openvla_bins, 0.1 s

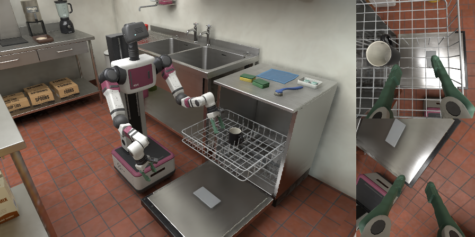R -156 319 1402, 33 75 57, -47 65 -59, 49. L 262 66 1566, 37 92 14, -61 35 -71, 70. Camera 1507, -2 -86 -51

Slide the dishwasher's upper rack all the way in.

121 138 141 127 127 115 23 114 134 118 128 131 137 77
